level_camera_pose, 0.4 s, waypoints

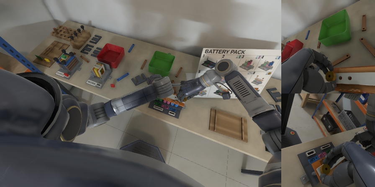R 240 603 287, 0 100 0, -98 -1 -18, 21, tips 15 27 125, 24 63 125, 6 62 126, -9 40 66, -22 39 60. L 89 604 351, 1 100 1, 10 0 -100, 22, tips 15 -26 125, 24 -63 126, 6 -63 126, -10 -40 66, -21 -39 60. Base. Head 22 62. Camera 1557, 0 88 47, 100 0 0
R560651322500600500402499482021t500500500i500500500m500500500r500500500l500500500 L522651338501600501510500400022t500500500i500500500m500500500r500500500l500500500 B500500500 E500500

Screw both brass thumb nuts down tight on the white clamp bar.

R560651322500600499403500525004t501511497i499495499m500494498r500500498l500500498 L522651338500600499467500406017t500496500i500508500m500503499r500500499
